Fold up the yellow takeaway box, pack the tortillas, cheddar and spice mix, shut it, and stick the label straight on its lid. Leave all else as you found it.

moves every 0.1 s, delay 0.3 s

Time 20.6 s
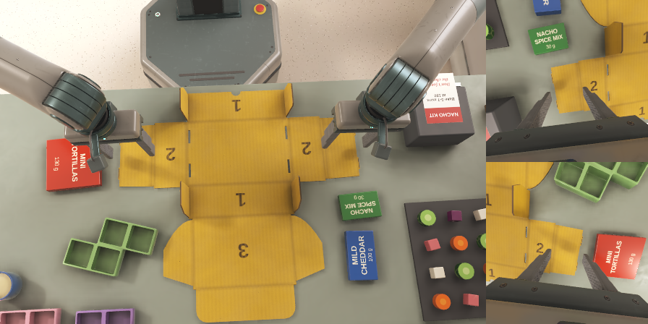C574 R440720316507600500400507495080e365656365 L555720322493600499400493495079e605653395

R499508502 L499508501
R499517502 L498517501
R499520501 L499520501
R500516501 L498516501
R503509501 L495509501
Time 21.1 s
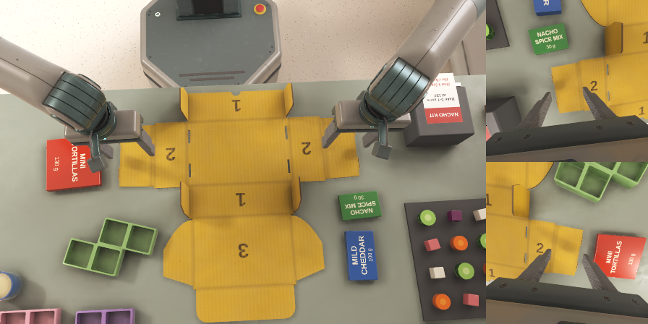C574 R440720316507600500400507495080e365657365 L555720322493600499400493495079e605653395

R507504502 L491503501
R511503502 L488503501
R514503502 L485503501
R512502502500500503500 L488502500500500497500e489495490
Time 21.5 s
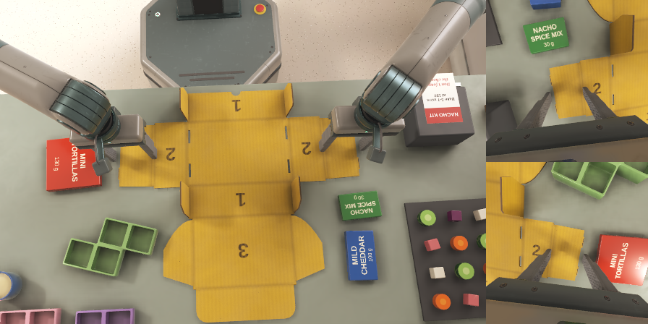C574 R440726316507600500400507495080e365660364 L555725322493600499400493495080e605656395

R508501501500500508500 L491501500500500492500
R507498501499500510500e526489491 L492498500501501489500
R507497501499500512500e529488491 L492497500501501488500
R507496502499500514500e535486490 L491496500501501487500
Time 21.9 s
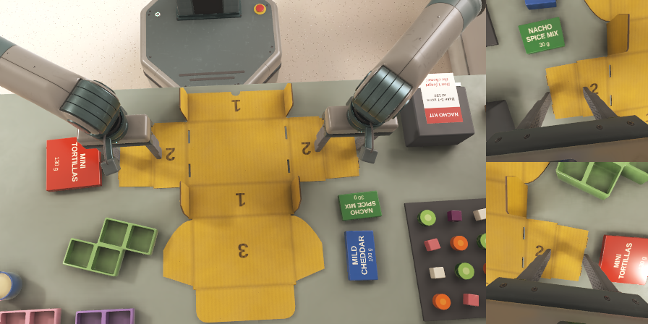C574 R442726317503600500400503495081e368659363 L553726322497600500400497494081e603656393

R508494502499500513500 L491494500501501487500
R510489502500500501500 L489489500500501498500
R512483502501499487500 L487483500499501512500
R515475502501499477500 L484475500499501523500
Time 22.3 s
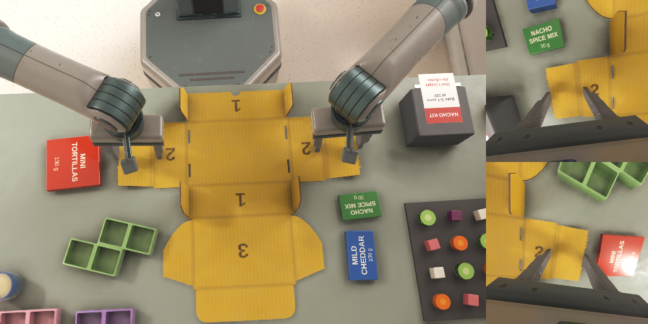C574 R442724317484599499401484495081e381653359 L553724322516599501401516494080e595650386

R516472502501499474500 L483472501498501527500
R505482502501500477500 L494482501498500524500
R491497501501500481500 L508497502499500518500
R483513500501500486500 L515513502500500514500
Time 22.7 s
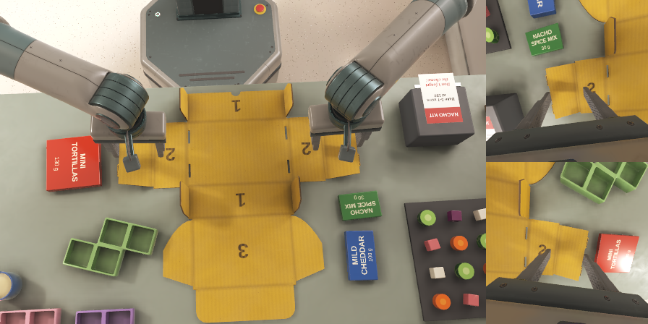C574 R444719317492600500400492495082e377652361 L551719322509600500401509495081e598649389

R484522500500500489500 L514522502499500511500
R491522501500500491500 L509523502499500509500
R498515501500500493495 L502516501499500507495
R505501501500500493500 L494501500500500507500
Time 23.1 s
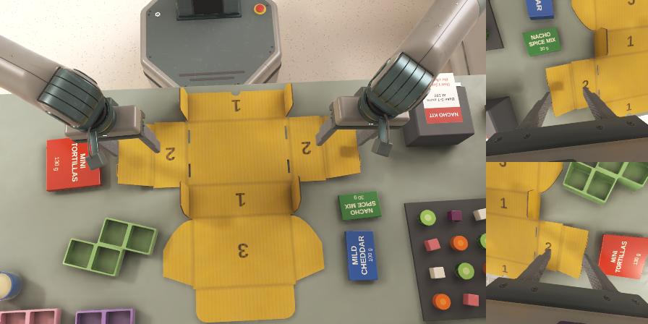C574 R442717316516599501401517495080e361659366 L552717322483599499402483495079e608656397

R510490502500500493490 L488489500500500507490e499500499
R514482502500500493500 L484481500499500506500e497494497
R521480503500499493481 L477480500499501506480
R523486503 L476486500
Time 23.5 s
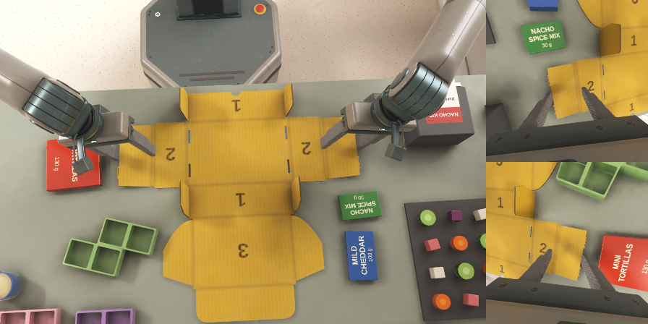C574 R441722316524597501403524495075e357663368 L554722322475597499403475495075e610659399

R515494501501500497460 L485493499500500503460
R504494501500500498460 L496494500500500502460
R497495502500500499481 L502495502500500501482
L504498502
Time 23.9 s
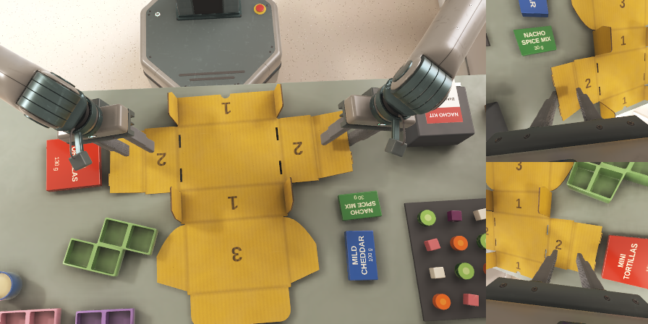C574 R446716317530596501405530495048e358661368 L549716322471596498405471496047e609657398

R497499501
R498500500
hold
hold
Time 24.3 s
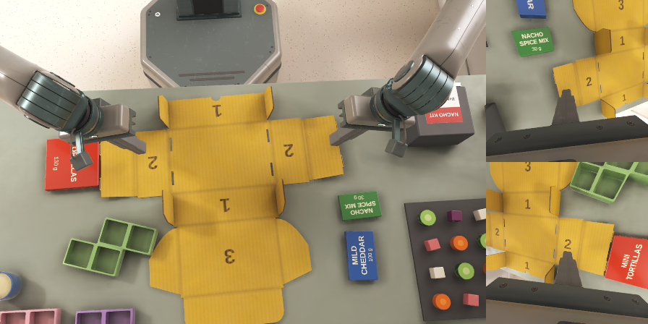C574 R446715317531595501405531495000e358661368 L549715322469595499405469495000e609657398

R501507496499499508500 L501498502500499500510
R504516492498497516500 L503497502500499500513
R506522489498496521500 L505497502
R505522489498497521500 L506497501500499500507
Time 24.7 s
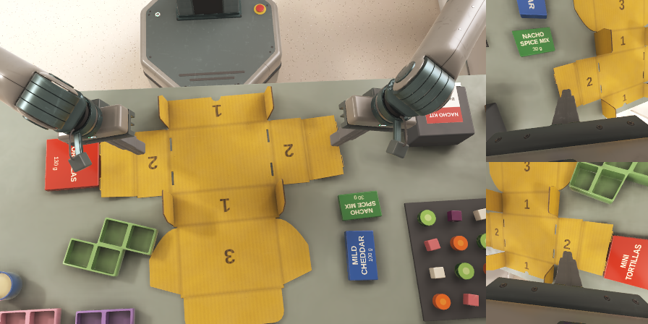C574 R446715317531595501405531495000e359661367 L549715322469595499405469495000e609657399

R503519493499498515500 L506497502
R502516498 L505496502499498500508
R506510501 L505497502
R513504502499500500500 L504497502500498500508
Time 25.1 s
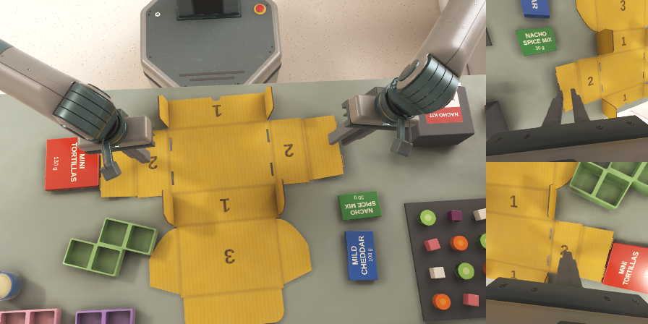C574 R448722313510599501401510491000e371659362 L550715322469595498405469494020e610657399

R519503503 L505499501
R522503503e517501495 L506500501500498500511
R523503504e518500495 L506500501
R521500504500500498510 L505499502500499500511
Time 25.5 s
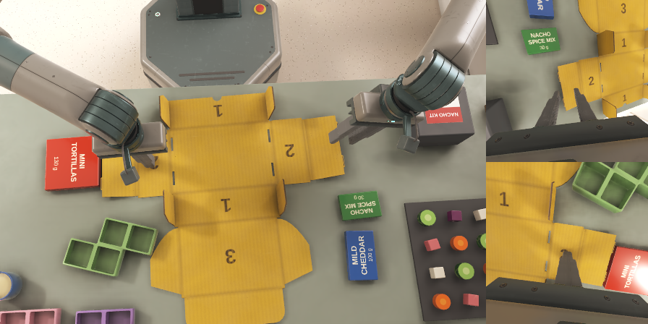C574 R450726312503600500401503490000e377659360 L552714323469595497405469493036e611657401

R510487503500500496509 L505500502
R495473500501500493540 L505500501500500500511
R476466498501500488539 L504501502
R464472498502500484540 L504500502500500500511
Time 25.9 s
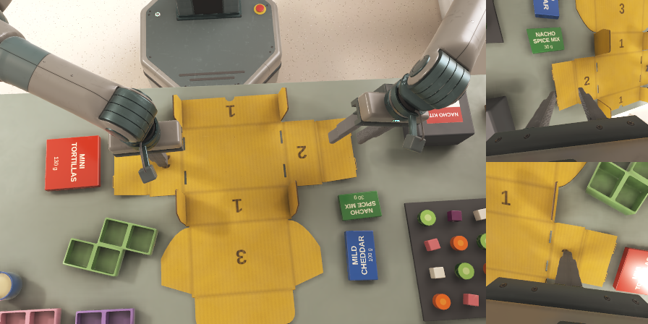C574 R457726313503600500401503490000e383658358 L555714323469595497405469491058e612657402

R455485497502500482540 L504502502
R455496497502500483540 L503502501
R469500498501500488540 L502502501
R485501500500500494540
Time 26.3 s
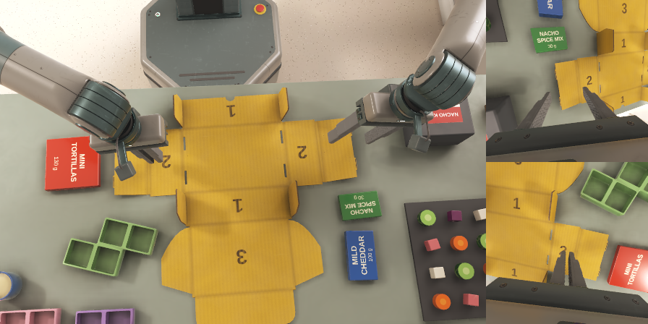C574 R452716313515599501402515490008e372657361 L557715323469595497406469491080e613657403

R497499500500500498532
hold
hold
hold
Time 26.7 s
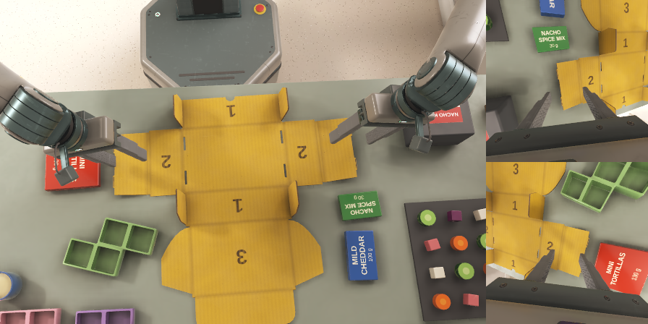C574 R440716311531595502405531491072e358662368 L558715323469595497406469491080e613658403

hold
R495503502499501504500 L489503496500501496500
R491508502499502507500 L481508492500502492500
R492513501499502507500 L481512492500502492500
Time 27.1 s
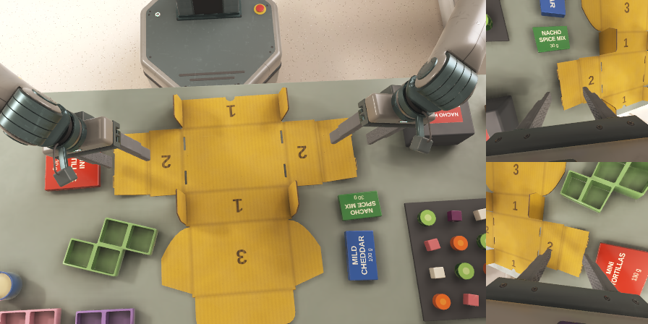C574 R440716311531595503405531491080e358662368 L558716323469595497406469491080e613658403

R495515501500501505500 L489514496500501494500e487500485
R499515501500500503500 L496514500e494502493
R502512502 L498512501
R505507502500500499500 L496507501500500501500
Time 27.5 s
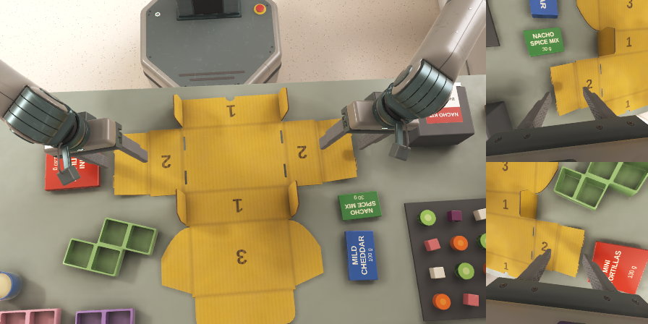C574 R437719311524597501403524492080e358662368 L553719320476597498403476492080e609657398

R507502501500500498500 L493503500500500502500
R508499501500500497500 L491500500500500503500
R509497502500500497500 L490498500
R508493502500500497500 L491493500499500503500
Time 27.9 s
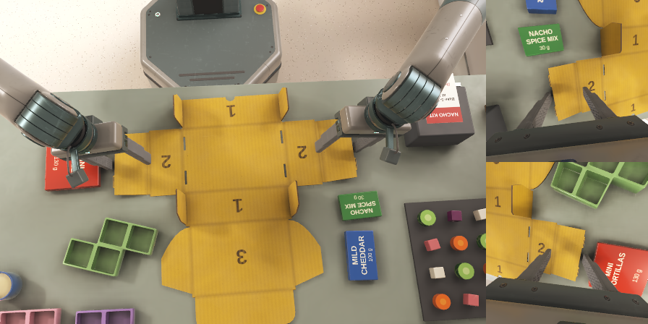C574 R438723312523597502403523492080e359663367 L551723320477597498403477492080e608658397

R508488502500500497500 L491487500499500503500
R511484502500500496500 L488483500499500504500
R513484502 L487484500500501504500
R512489502 L488490500
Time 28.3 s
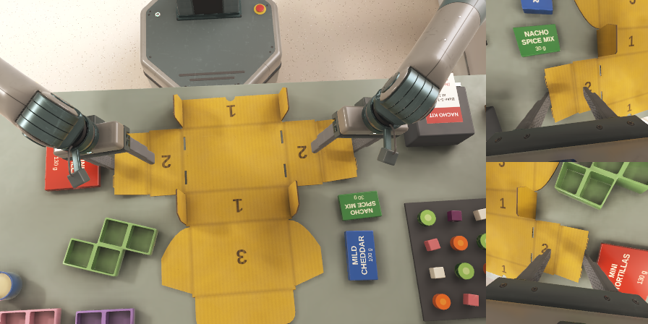C574 R440722312526597502404526493081e359664367 L549722320475597498404475492081e607659396

R509495502500499497500
L496498501
hold
hold
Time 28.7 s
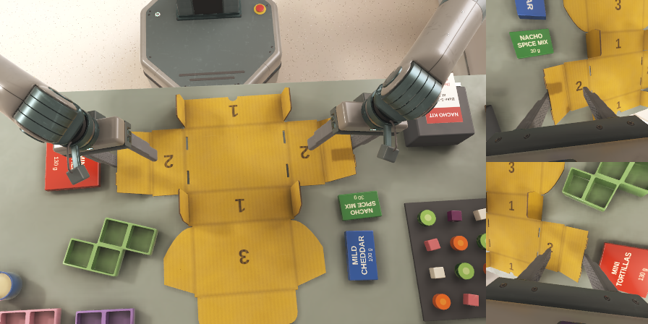C574 R443717312527596502404527493081e361662366 L546717320472596498404472493080e607657396

hold
hold
R506493502500500498500e504495498 L498496501499500502500
R511487502 L499494500499500502480
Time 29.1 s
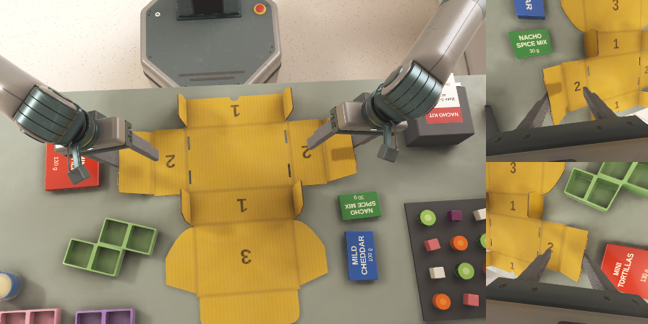C574 R444717312529596502405529492080e360662366 L546717320471596498404471493080e607657396

R517486503500500498500 L500492501
R519490503 L503493501500500501461
R516496502 L506496501
R511499502500500499480 L508499501500500501469
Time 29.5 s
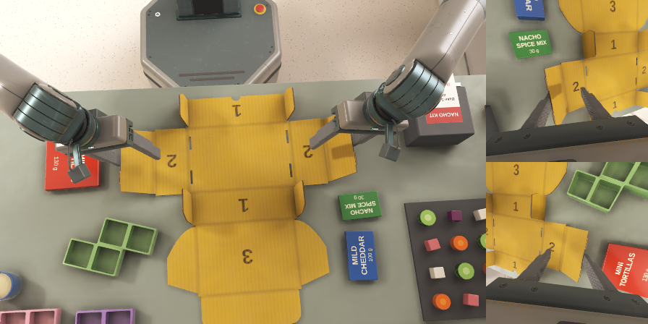C574 R446715312530596502405530493080e361661366 L546716320470595497405470493060e607657396

R503501501 L506500501
R496501501500500499460
R489503500500500499469
R486505500
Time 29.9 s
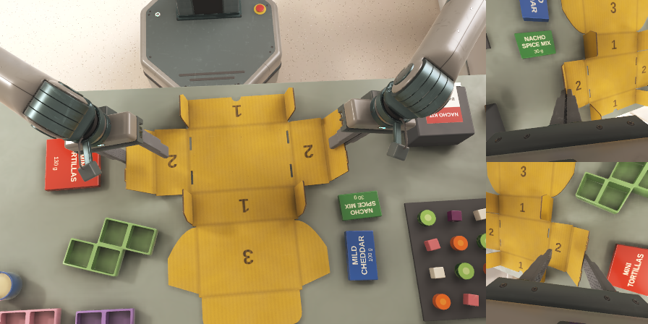C574 R450713313530595502405530493061e364659365 L549715320469595498405469493001e608657398

R490504500
R495501501
hold
R499499501500500500470
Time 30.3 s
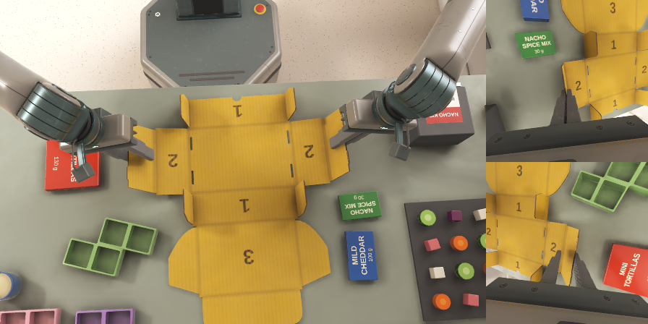C574 R447715312531595502405531493030e362661366 L549715320469595498405469493001e608658398

hold
hold
hold
hold
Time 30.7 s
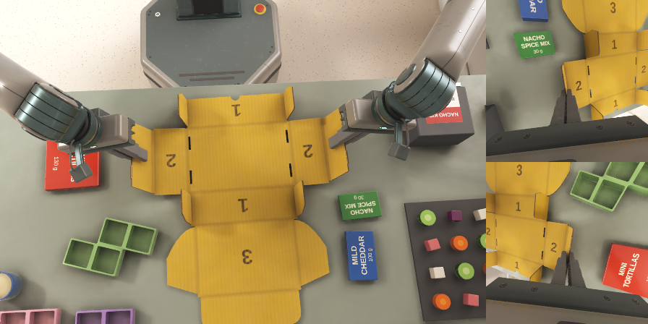C574 R447715312531595502405531493002e361661366 L548715320468595498406468493001e608658398

hold
R497497500 L502497501500500497500
R499493500500500504500 L501493501500500496500e494491494
R504484501499500507500 L496484501500500493500
R509475502499500509500 L491475500500500491500
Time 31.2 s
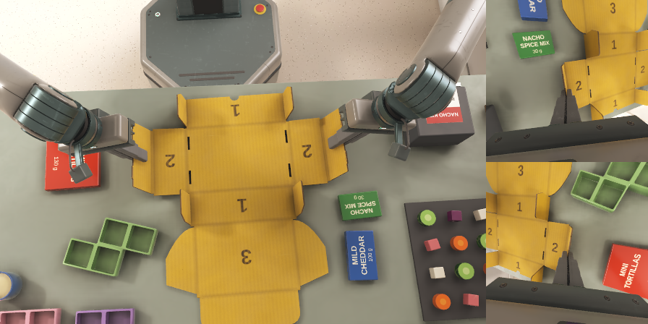C574 R447715312532595502406532493002e361661366 L548715320467594498406467493001e608658398

R517469502499500511500 L482468499500500489500
R526469503499500512500 L473468499501500488500
R535473504499500513500 L464471498501500487500
R540477504499500513500 L458477498501500487500e457473471
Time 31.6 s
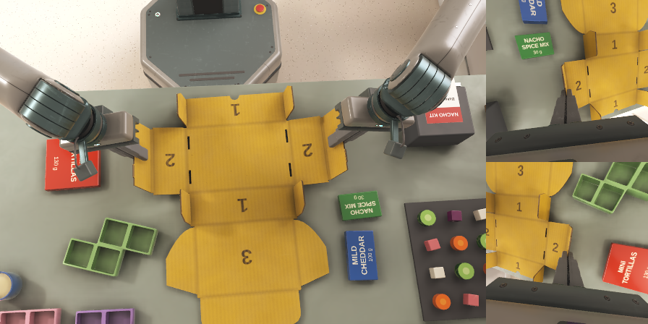C574 R448711312526597502404526493002e365657365 L547711320474596498404474493001e606653396

R544484505499500511500 L454484497501500489500
R544492505499500509500 L455491498500500491500
R532498504 L468497499500500495500
R515501502 L486499500
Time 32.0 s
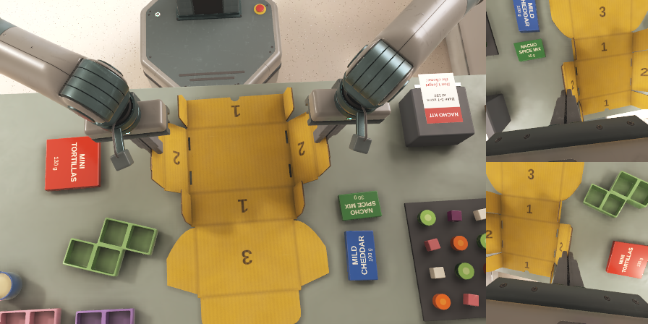C574 R459701313510599501401510493002e382646360 L536701319490599499401490492001e595644387

R490502500500500497500 L510499501500500503500
R472503499501500494500 L527500503499500506500
R461508498501500491500 L537504504499500509500
R461511498501500489540 L537509504499500510540
